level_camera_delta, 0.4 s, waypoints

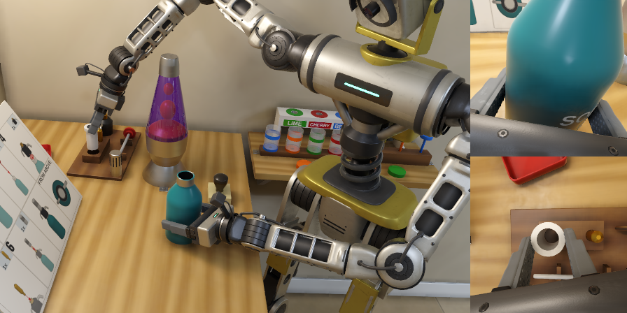R -328 609 1099, -40 91 -7, -18 0 98, 37. L -59 676 826, -84 23 49, 51 0 86, 82. Base. Camera 728, 6 52 85, 99 -11 0

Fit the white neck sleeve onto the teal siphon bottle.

R528427451504473494492 L500500500500500500488 B500500500
